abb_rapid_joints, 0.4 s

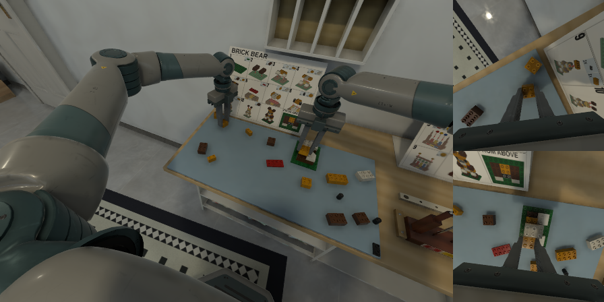R joints 93 15 -101 82 -85 80 66, 662 -29 75, 0 0 -100, 0 -100 0, 30. L joints 88 40 -100 73 92 -79 -76, 717 334 29, 0 0 -100, 94 -33 0, 30. Torso joints 577. Camera 126 35 580, 59 29 -75, 43 -90 0
T_ROB_R: MoveAbsJ [93.4,15.2,-101.3,81.7,-85.4,79.9,65.7], vmax, fine, tool0;
T_ROB_R: g_MoveTo 30.4;
T_ROB_L: MoveAbsJ [88.0,39.8,-99.9,73.1,91.8,-78.8,-76.0], vmax, fine, tool0;
T_ROB_L: g_MoveTo 30.4;
Set_torso [577.4];

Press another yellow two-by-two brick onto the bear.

T_ROB_R: MoveAbsJ [93.4,15.1,-101.3,81.7,-85.3,79.9,65.7], vmax, fine, tool0;
T_ROB_R: g_MoveTo 48.4;
T_ROB_L: MoveAbsJ [87.9,39.7,-99.9,73.1,91.8,-78.6,-76.0], vmax, fine, tool0;
T_ROB_L: g_MoveTo 0.0;
